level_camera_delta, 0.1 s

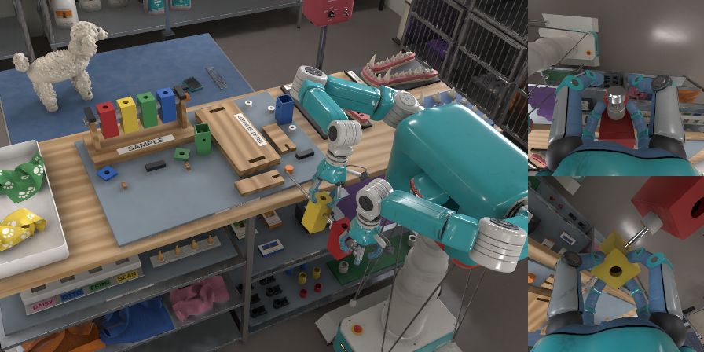R 228 1068 1047, -14 98 -16, -85 -20 -50, 43, tips 0 -28 122, 28 0 123, 0 28 122, -29 0 121. L 314 1105 888, 0 100 1, -25 1 -97, 48, tips 0 30 123, 31 0 123, 0 -31 123, -31 0 123. Base. Camera 1256, 4 69 73, 100 -6 0

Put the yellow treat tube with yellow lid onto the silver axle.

R500499500499500500485t500532482i456500468m498456467r544500466 L496502507499499500523t500515500i514500500m500486500r486500500 B500500500
